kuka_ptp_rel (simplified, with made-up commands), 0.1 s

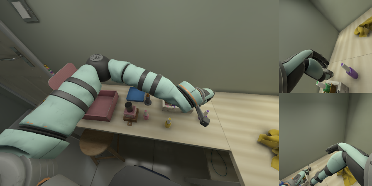R joints 44 105 37 137 -116 114 -92, 359 -244 401, 50 56 -66, 72 -69 -4, 81, tips 13 -10 103, 18 89 104, 3 90 105. L joints 103 32 -82 110 53 -69 99, 500 -131 117, 26 -22 -94, -72 60 -34, 20, tips 13 -23 104, 18 -56 105, 3 -55 105. Torso joints 162. Base. Head 19 36. Camera 196 27 472, 60 27 -75, 32 -94 -8

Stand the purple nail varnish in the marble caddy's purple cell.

L: PTP_REL {A1 -0.50, A2 -1.49, A3 0.00, A4 -1.18, A5 -1.38, A6 1.22, A7 -0.99}
